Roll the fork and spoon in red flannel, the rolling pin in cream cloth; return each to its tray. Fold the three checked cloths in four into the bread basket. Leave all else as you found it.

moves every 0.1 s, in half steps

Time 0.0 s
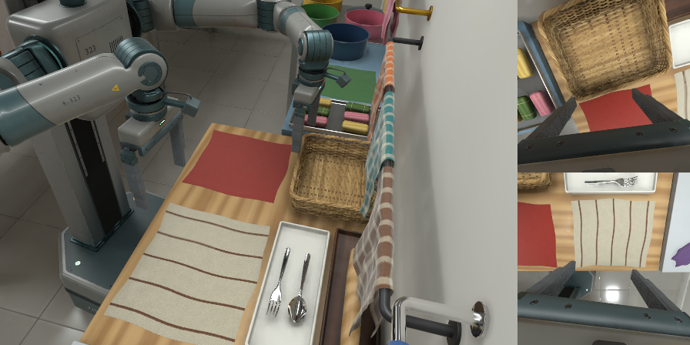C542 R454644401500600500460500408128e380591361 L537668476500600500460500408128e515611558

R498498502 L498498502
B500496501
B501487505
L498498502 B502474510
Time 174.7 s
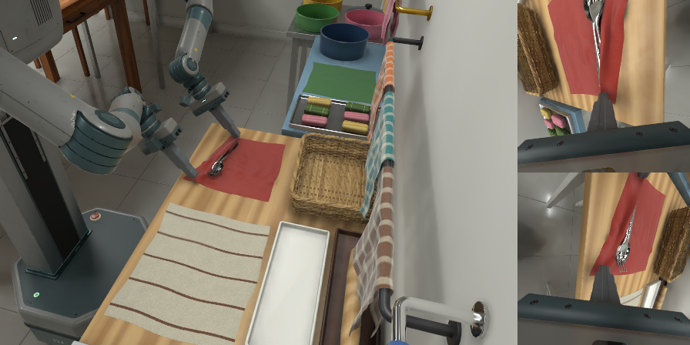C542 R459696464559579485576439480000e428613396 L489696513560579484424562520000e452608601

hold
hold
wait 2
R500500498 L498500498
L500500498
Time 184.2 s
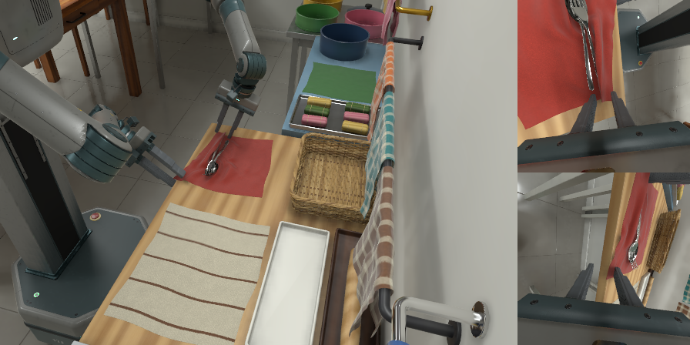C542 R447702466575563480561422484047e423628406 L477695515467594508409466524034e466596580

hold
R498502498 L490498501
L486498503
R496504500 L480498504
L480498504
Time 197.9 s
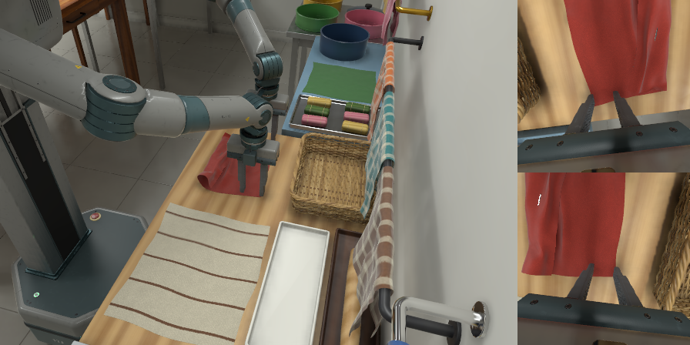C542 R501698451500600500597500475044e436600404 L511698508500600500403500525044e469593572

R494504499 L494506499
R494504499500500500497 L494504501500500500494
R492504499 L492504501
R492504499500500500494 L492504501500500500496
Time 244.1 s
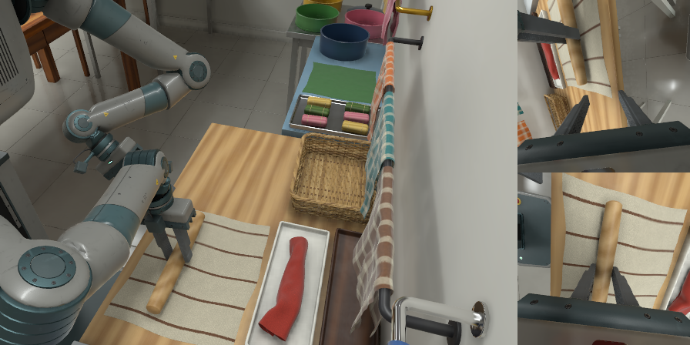C542 R459694391514599497596486476038e437604312 L443690436569570482433572517067e453637509

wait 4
R500498500
hold
R500498500
hold
hold
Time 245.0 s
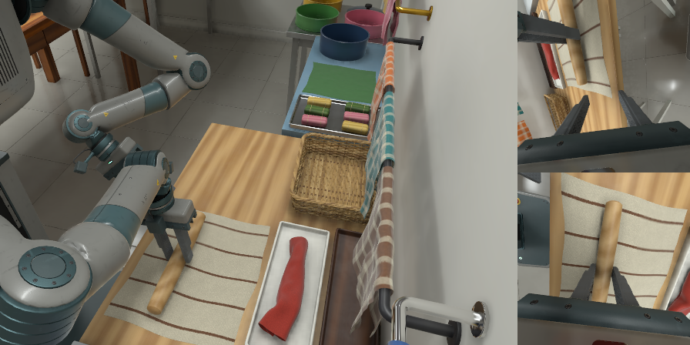C542 R459694391514599497596486476038e437604312 L443690436569570482433572517067e453637509

R498500500
R498502500500500500510
R498502500500500500504
hold
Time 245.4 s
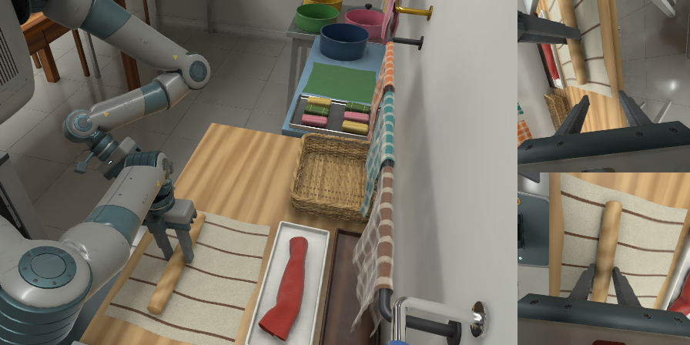C542 R459694391514599497596486476042e437604312 L443690436569570482433572517067e453637509

R498500500500500500506
R498498500
hold
hold
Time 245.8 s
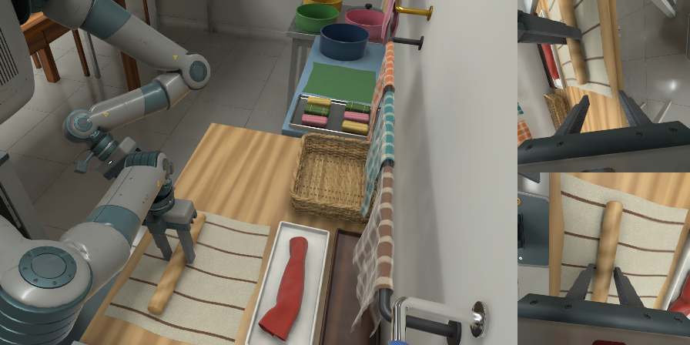C542 R459694391514599497596486476048e437604312 L443690436569570482433572517067e453637509

hold
hold
hold
R498496498
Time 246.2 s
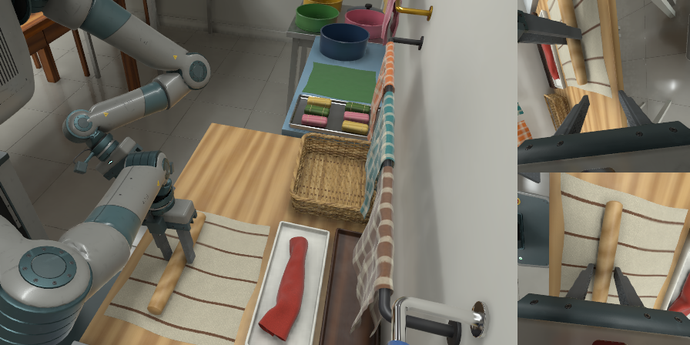C542 R459694391514599497596486476048e437604312 L443690436569570482433572517067e453637509

R498490498e502488500 Le500492500
R498482498e502480500 L498500500e498486502
R498474500e502472500 Le496478502
R498466500e500468500 Le494472503
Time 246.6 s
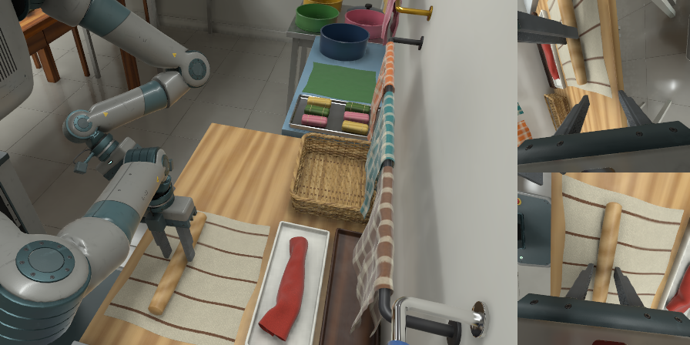C542 R459691390514599497596486476048e437602312 L443690436569570482433572517067e453635509

R498460500e500462500 Le492466503
R498454500e500456500 Le490462503
R498452500e500452500 Le490460501
R498450500e500450500 Le490460501
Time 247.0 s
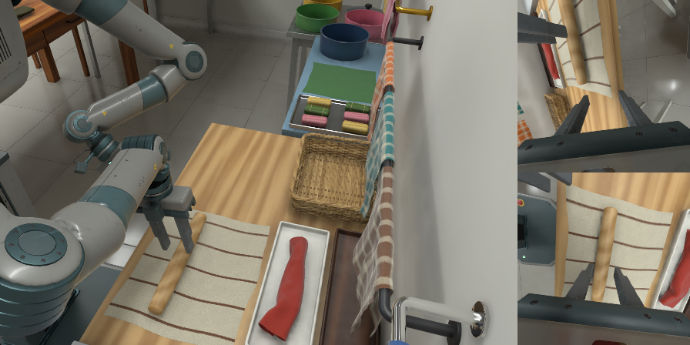C542 R459685391514599497596486476048e437594312 L443690436570569482433572517067e451629510

R498448500e500450500 Le490460499
R498448500e500450500 Le490460499
R498450500e498452500 Le492458499
R498456500e498456500 L498498500e492462497
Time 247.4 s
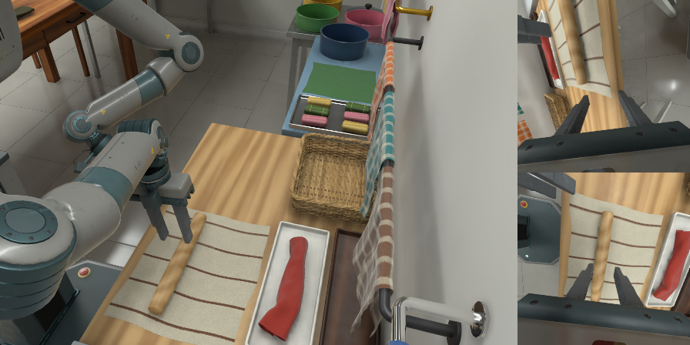C542 R459676391514599497596486476048e438586312 L443690436570569482433572517067e449623510

R498462500e498462500 Le492466497
R496468500e500468500 Le494474497
R496474500e500476500 L498496500e496480498
Re500484500 Le498486498
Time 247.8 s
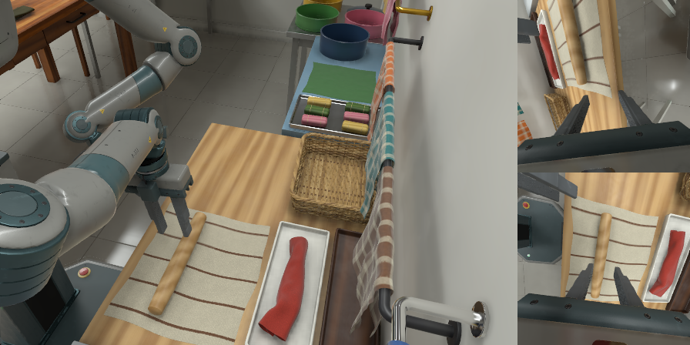C542 R459670391514599497596486476048e437580312 L443690436570570482433572517067e448618509

hold
hold
hold
R479502490499500494506 L498500500e495502506
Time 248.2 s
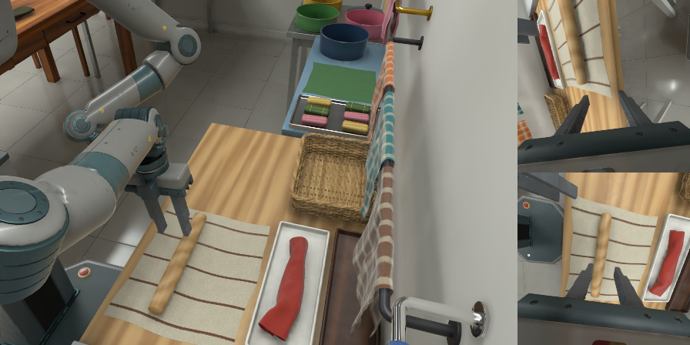C542 R459670391514599497596486476048e437579313 L443690436569570482433572517067e448617509

R458508478497502486514 Le489506511
R433516464494502477500 L496504500
R422522457493502471506 L496504500500500498503e481510514
R414528450491500469500 L496506500e478510516
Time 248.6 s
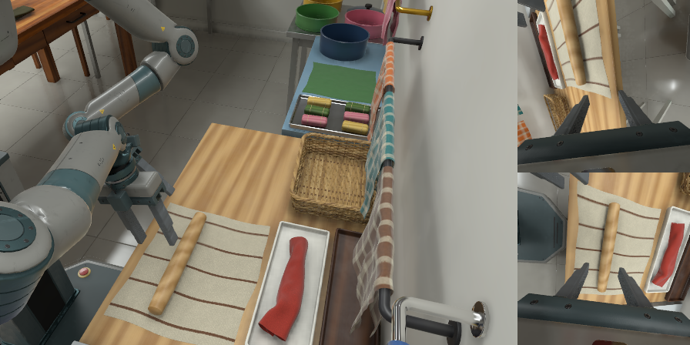C542 R450672386525597494593474475068e433584308 L443691436569570482433572517067e446619511

R414532448491500467503 L498508500e478510516
R420534449491500467500 L498510500e485508509
R428534449491502467500 L498512498
R436538448491502465500 L498514498500500498500
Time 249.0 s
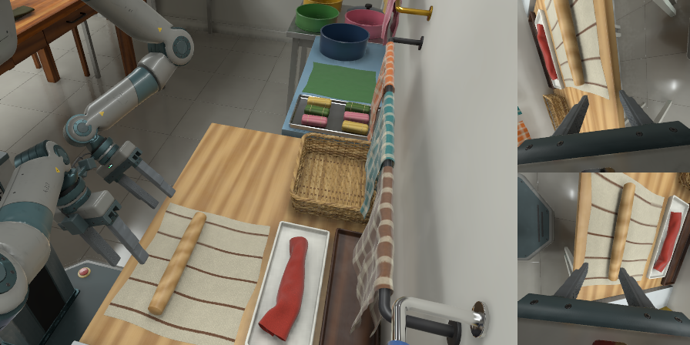C542 R437678377543590489587455477071e424595304 L443692436570569482433572517070e443620513

R442544449491500465500e423576483 L498516498
R448548449491500465500e400584475 L500518498498500496500
R452550451491500467500e382584469 L500520498498500496500
R460552458491500471500e376578471 L500522498498500496500
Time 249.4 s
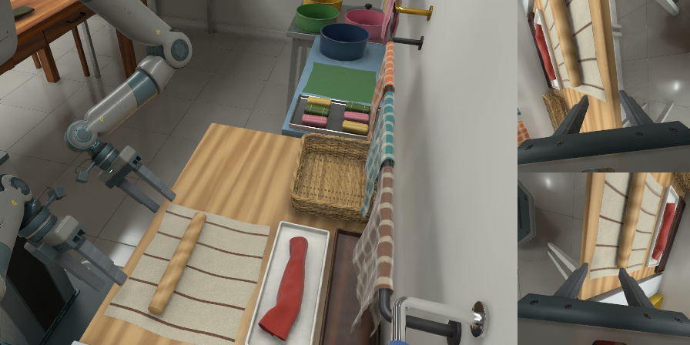C542 R427688367562577484574436480071e408609300 L443696435571567481435574517070e441622512

R467554465492500475500e380566475 L500522500
R478558474494500481500e389554482 L500526500
R484562480497500486500e403546489 L500528500
R489558487497498490500e430534498 L498526500
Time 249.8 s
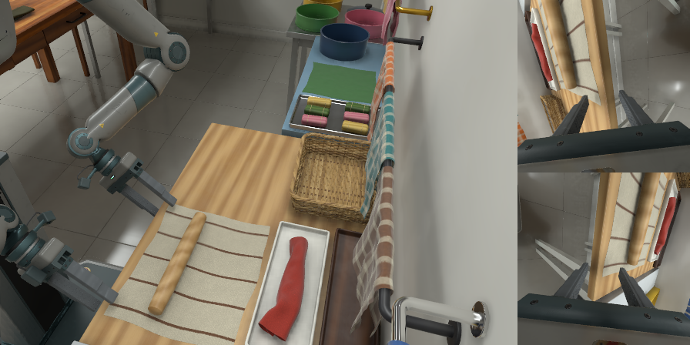C542 R423698362570569481567428482071e388620297 L443701435572567481435574517070e440623511

R493548491e459522504 L498522502
R496528496498498496500e484510505 L498514502
R498512500500500498500
hold
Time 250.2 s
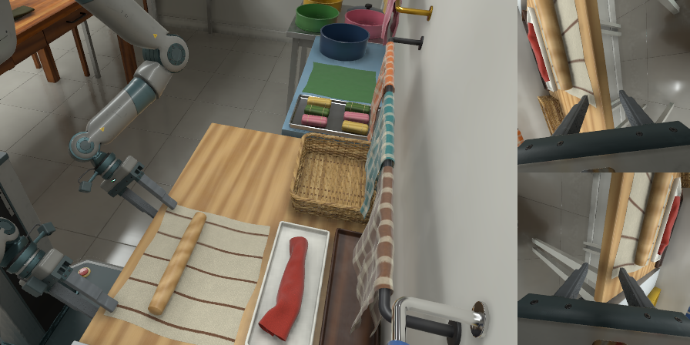C542 R423703361572567481565426483071e383623298 L443704435572567481435574517070e439624511

R498500502
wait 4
L500498502
hold
hold
hold
R498502500 L500502500
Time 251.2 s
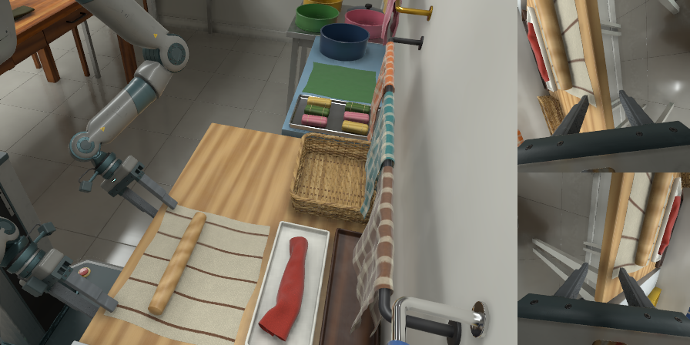C542 R423703361571567481565426483071e383623298 L443704435572567481435574517070e439624511

R498506500 L500506500
R498508500 L500508500
R500508500 L498506500
R498504502 L496504502
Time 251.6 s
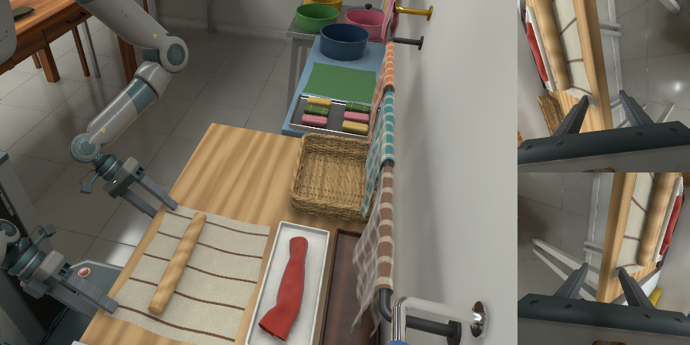C542 R423705361572567481565426483071e383623298 L444705435572567481435574517071e439624511

R494502501 L492502501
R490502503 L488502503
R486502503 L484502505
R482500504 L479502506
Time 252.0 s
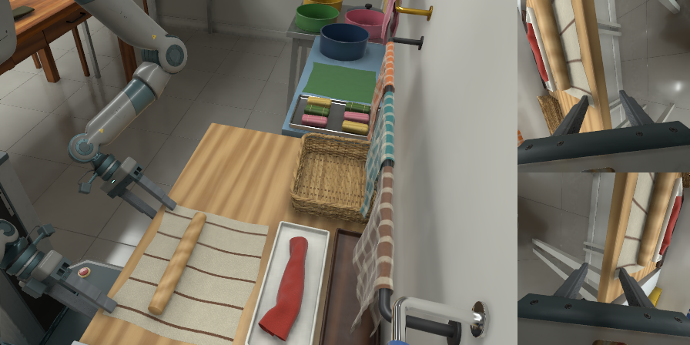C542 R421705362572567481565426483072e382624299 L442705435572566481436575517071e438625511

R479500506 L475502508
R477500506 L473502508
R475500506e480508500 L473502508
R475500506e472510497 L473502508
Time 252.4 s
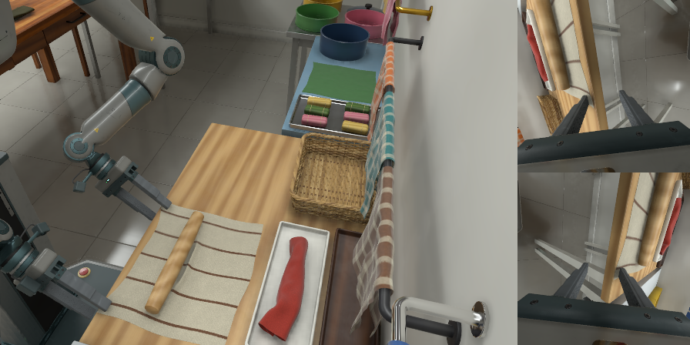C542 R418705363572567481565426483071e380625299 L439705436572566481436575517071e436626511

R478500504e468510497 L475502508e481510508
R482500504 L477502506e477510514
R486500503 L481502506e474508516
R490502503 Le483504513
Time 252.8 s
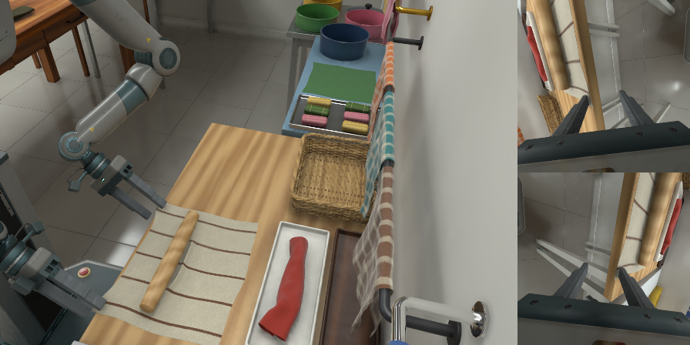C542 R415705363572567481565426483071e376626299 L436705437572566481436575517071e433627513

hold
hold
hold
R494500501 L494502503
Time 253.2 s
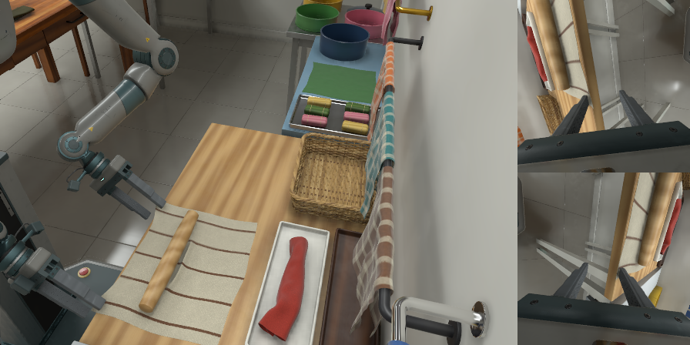C542 R415705363572567481564426483072e375626299 L435705437572566481436575517071e431628514

R494498501500500502495 L492500503500500500496
R496494502 L494496503
R500490500500500502487 L498492502502500502487
R508480497 L508482501502500502500
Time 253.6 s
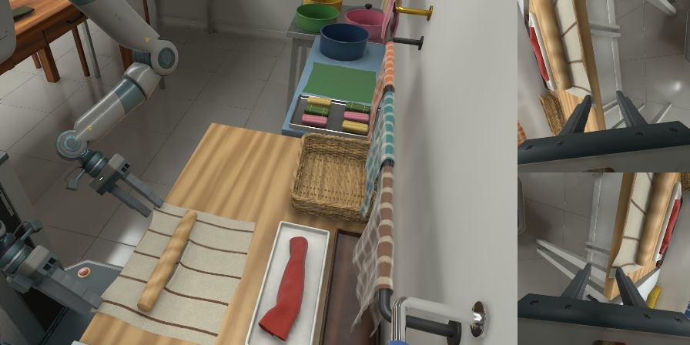C542 R415704363572567481565426483056e375626299 L435704437573566481436575517057e431628514

R515476493502500500490 L514478499502500502488
R523472492 L520474496
R525476494500500500489 L523478494500500500490
R525482494 L521482494
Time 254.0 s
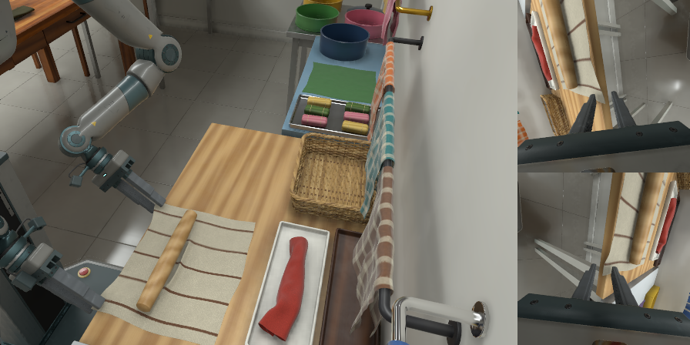C542 R418700362572567481565426482035e377624297 L438700437572566481436575517036e433626515

R522484496500500500491 L518484496500500500491
R512486497 L512486497
R502486500500500500492 L504486498500500500491
R496488502 L496486502e508496499
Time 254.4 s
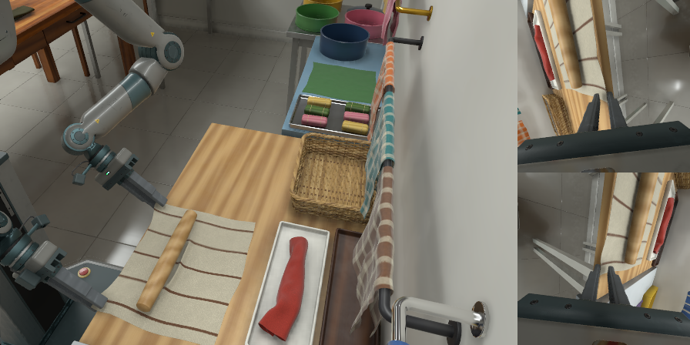C542 R421698362571567481565426483018e378623295 L441698436572567481436575517018e435625515

R492488501500500500490 L492488503500500500490
R492492501 L490494503
R492498501500500500494 L492498501500500500494
L494502501
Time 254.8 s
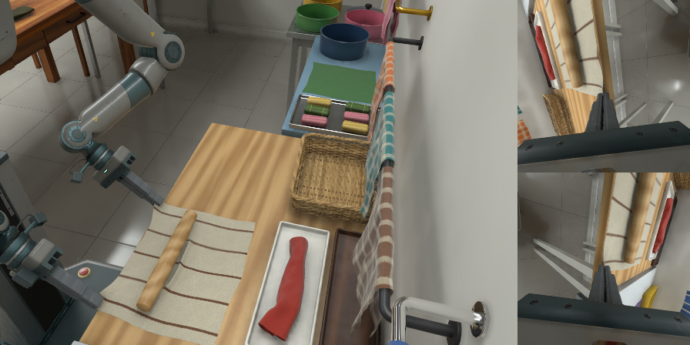C542 R420696362571568481565426483002e378623295 L440697436572567481435574517002e436624515

R496502502 L496502502
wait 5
R498500502
hold
hold
hold
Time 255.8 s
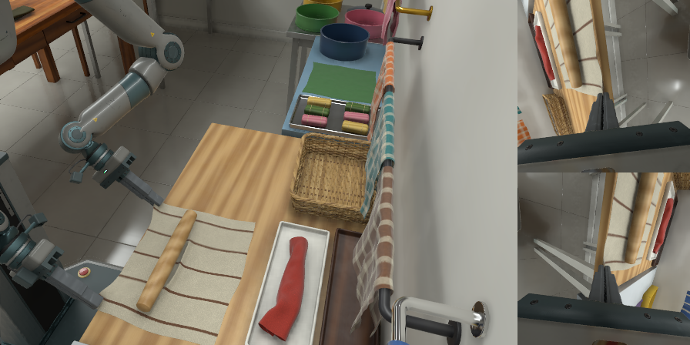C542 R420697362571567481565426483002e377623296 L439697436572567481435574517002e435625515

R500482498501500508500e517484489 L500482500503500508500
R504466496505500516500 L504464498504500518500
R513452493506500527500 L512450497507500529500
R517450493507500531500 L518448498507500533500
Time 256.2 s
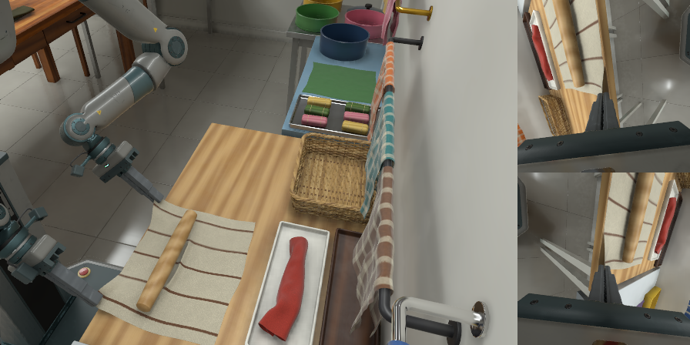C542 R420693362566573483571432481002e381619293 L440692436566573483429568519002e439621517

R523448494509500533500 L521448494509500533500
R527450492509500533500 L525452494509500533500e560444503
R529456493509500535500 L527456492509500535500e562440498
R531462493509500535500 L531462493509500535500
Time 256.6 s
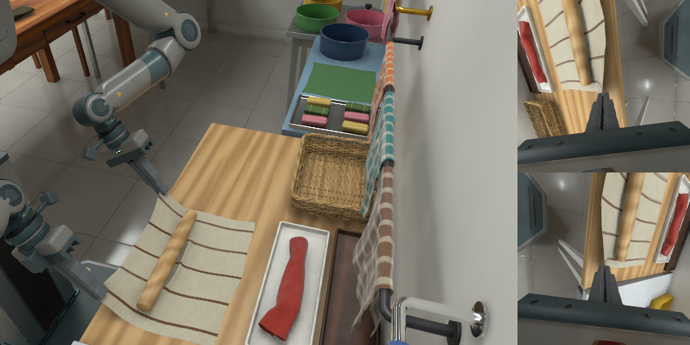C542 R425684360550586487583449478002e388610287 L445684435550586487417551522002e449612518

R533468491511500535500 L535468491509500535500
R535472489511500535500e550432476 L537472491509500535500
R537476489511500535500e552430479 L539474489509500535500
R539478489509500535500 L539478489509500537500
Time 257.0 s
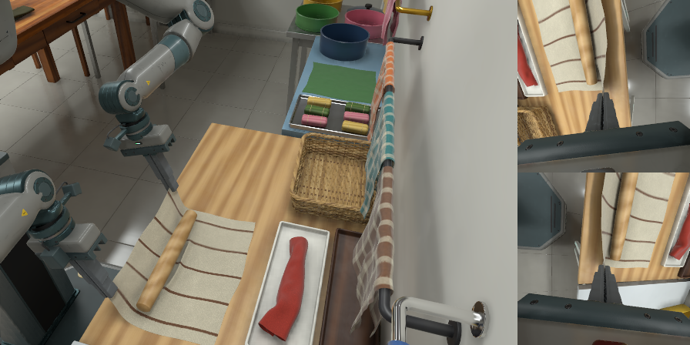C542 R432680358531595492592468476002e396599282 L451679434531595492408532524002e458601518

R541482490509500535500 L539482489509500537500
R541486490509500535500 L539488489509500535500
R541494488511500535500 L541494490509500535500
R541498488511500535500 L541498490509500535500
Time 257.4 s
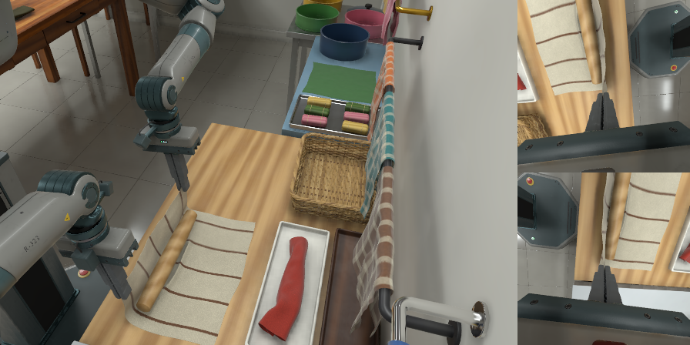C542 R439677356510599497596489475002e404590281 L459678432510599498404510526002e465593515

R541504488511500535500 L543502488509500535500
R541506490509500535500 L541506488509500535500
R539510489509500535500 L541510490509498535500
R539512489509500535500 L539514489509498535500
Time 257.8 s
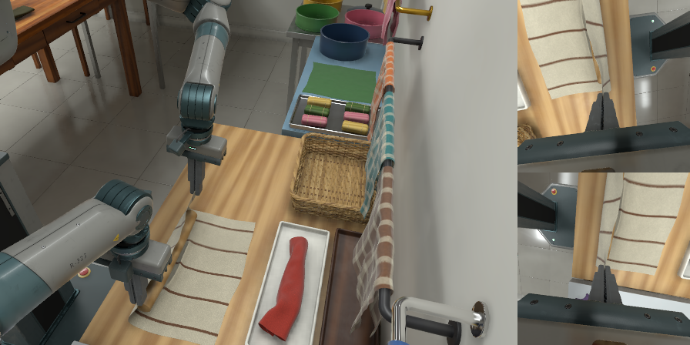C542 R447679354489599503596512475002e411586284 L466679430489599503404488525002e469589509

R537520489509502535500 L537520489509500533500
R535526489509502533500 L535526491509500533500
R531534491509500533500 L531534493509500533500
R525540492509500533500 L525540494509500533500
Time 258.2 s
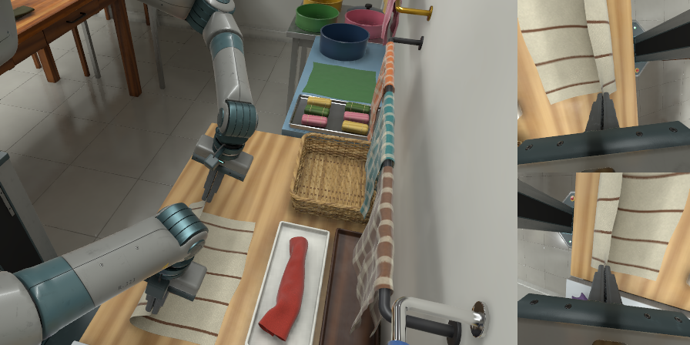C542 R453683352468594508591533476002e418588292 L473683428468594508409467524002e472591499

R510548497509500535500 L512548495509500535500
R498552500509500535500 L500550500509500533500
R486550501507500531500 L488550503509500531500
R482542502506500525500 L482544504508500525500
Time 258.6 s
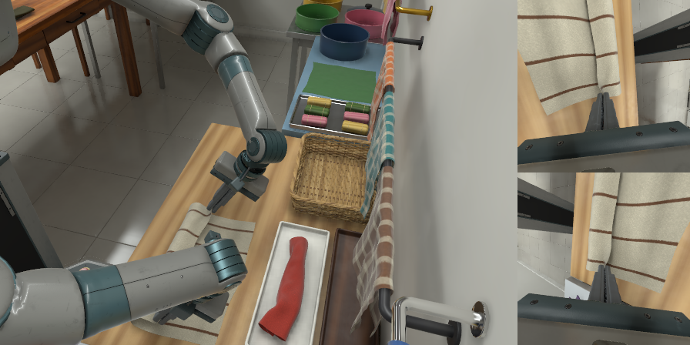C542 R455692352449585514582553478002e423595304 L475692428449585513418447522002e471597486

R484528503 L484530505
R492512503501500506500 L490512503501500506500
R496502502
hold
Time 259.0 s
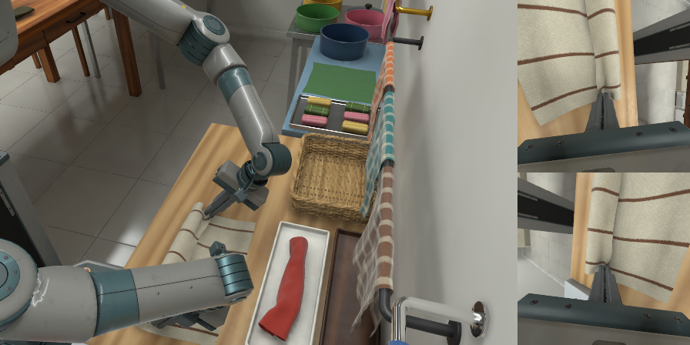C542 R453696352443581515578558479002e425598309 L473696428443581514422441521002e469600481

hold
hold
R494500499 L496500502
R492498501500500500510 L494500503500500500510
